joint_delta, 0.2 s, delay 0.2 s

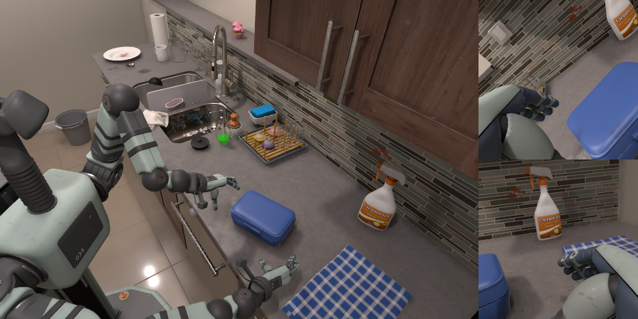R joints 89 9 71 53 0 -17 -21, 668 114 76, -12 85 -52, 96 23 15, 81, tips 12 -10 103, 18 89 104, 3 90 105, -10 90 102. L joints 159 6 31 128 65 -2 60, 475 253 163, 30 12 -94, -52 -81 -27, 81, tips 12 11 103, 18 -89 104, 3 -90 106, -11 -90 102. Torso joints 709. Camera 656 -388 899, -16 74 -65, 98 22 1

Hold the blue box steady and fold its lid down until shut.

done
